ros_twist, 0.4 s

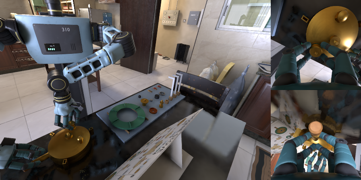R 494 -131 818, -5 78 -63, -88 -33 -34, 15, tips 19 -16 130, 19 14 130, -19 5 131, -19 -5 131. L 406 -12 865, 0 0 -100, 80 -60 0, 24, tips 19 20 131, 19 -20 131, -19 -20 131, -19 20 131. Base. Camera 892 78 1302, -78 37 -51, 40 92 5

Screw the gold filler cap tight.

right_twist: {linear: {x: 0.000, y: 0.000, z: 0.000}, angular: {x: 0.00, y: 0.00, z: 0.00}}
right_gripper: {position: 0.000}
right_thumb: {thumb_x: 0.000, thumb_y: 0.000, thumb_z: 0.000}
right_index: {index_x: 0.000, index_y: 0.000, index_z: 0.000}
right_middle: {middle_x: 0.000, middle_y: 0.000, middle_z: 0.000}
right_ring: {ring_x: 0.000, ring_y: 0.000, ring_z: 0.000}
left_twist: {linear: {x: 0.001, y: 0.000, z: -0.002}, angular: {x: 0.00, y: -0.01, z: 1.65}}
left_gripper: {position: 0.021}
left_thumb: {thumb_x: -0.001, thumb_y: -0.009, thumb_z: 0.000}
left_index: {index_x: 0.000, index_y: 0.007, index_z: 0.000}
left_middle: {middle_x: 0.000, middle_y: 0.007, middle_z: 0.000}
left_ring: {ring_x: 0.000, ring_y: -0.005, ring_z: 0.000}
cmd_vel: {linear: {x: 0.000, y: 0.000}, angular: {z: 0.000}}
